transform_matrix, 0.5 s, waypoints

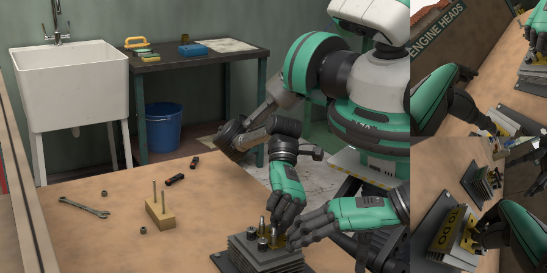R 417 0 880, 45 -9 -89, 31 95 7, 0, tips 15 39 125, 17 54 125, 7 44 64, -10 42 58, -22 41 53. L 503 189 965, 24 -25 -94, -57 75 -35, 96, tips 15 12 123, 21 -106 124, 4 -106 125, -13 -107 122, -28 -104 102. Base. Camera 1060 577 1441, -58 -72 -38, -78 63 -2
right matrix: -0.836 0.307 0.455 0.417 0.302 0.949 -0.086 0.000 -0.458 0.065 -0.886 0.880; gripper: 0.000; thumb: 0.015 0.039 0.125; index: 0.017 0.054 0.125; middle: 0.007 0.044 0.064; ring: -0.010 0.042 0.058; little: -0.022 0.041 0.053
left matrix: -0.788 -0.567 0.239 0.503 -0.615 0.746 -0.255 0.189 -0.034 -0.348 -0.937 0.965; gripper: 0.096; thumb: 0.015 0.012 0.123; index: 0.021 -0.106 0.124; middle: 0.004 -0.106 0.125; ring: -0.013 -0.107 0.122; little: -0.028 -0.104 0.102
base: 0.000 0.000 0.000

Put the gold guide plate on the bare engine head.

right matrix: -0.836 0.307 0.455 0.416 0.302 0.949 -0.086 0.000 -0.458 0.066 -0.886 0.876; thumb: 0.014 0.039 0.125; index: 0.016 0.055 0.126; middle: 0.007 0.044 0.065; ring: -0.011 0.043 0.058; little: -0.021 0.041 0.053
